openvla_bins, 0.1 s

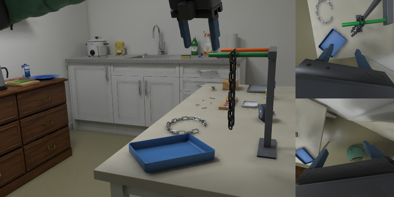R 362 -98 270, 3 98 22, 20 20 -96, 110. L 130 -134 709, 25 82 52, 74 19 -64, 68. Camera 1173, -3 -98 -22

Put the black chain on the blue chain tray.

128 128 128 128 128 128 255 139 129 127 133 117 119 144
